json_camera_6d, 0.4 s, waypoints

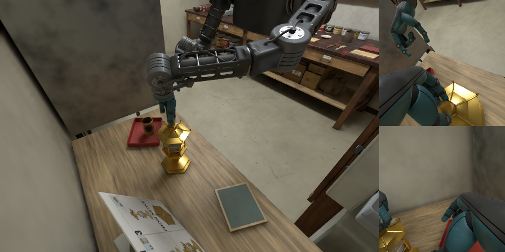R -89 -163 824, 11 99 -5, -99 10 -8, 42, tips 15 8 124, 15 85 126, 7 44 74, -10 40 66. L -66 -19 682, 5 89 45, 11 44 -89, 21, tips 15 -27 124, 24 -64 126, 6 -63 125, -10 -43 55. Camera 690, -2 -75 -66
{"right": {"position": [-0.089, -0.163, 0.824], "rotation": [0.070, -0.060, -0.996, -0.992, 0.103, -0.076], "gripper": 0.042, "thumb": [0.015, 0.008, 0.124], "index": [0.015, 0.085, 0.126], "middle": [0.007, 0.044, 0.074], "ring": [-0.010, 0.040, 0.066]}, "left": {"position": [-0.066, -0.019, 0.682], "rotation": [0.992, -0.097, 0.077, 0.112, 0.438, -0.892], "gripper": 0.021, "thumb": [0.015, -0.027, 0.124], "index": [0.024, -0.064, 0.126], "middle": [0.006, -0.063, 0.125], "ring": [-0.010, -0.043, 0.055]}}

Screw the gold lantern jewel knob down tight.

{"right": {"position": [-0.089, -0.163, 0.825], "rotation": [0.070, -0.060, -0.996, -0.992, 0.104, -0.076], "gripper": 0.042, "thumb": [0.015, 0.008, 0.125], "index": [0.015, 0.085, 0.126], "middle": [0.007, 0.044, 0.074], "ring": [-0.010, 0.040, 0.066]}, "left": {"position": [-0.063, -0.020, 0.682], "rotation": [0.708, 0.453, -0.542, -0.689, 0.273, -0.672], "gripper": 0.006, "thumb": [0.017, -0.040, 0.121], "index": [0.023, -0.059, 0.124], "middle": [0.006, -0.058, 0.123], "ring": [-0.010, -0.042, 0.056]}}
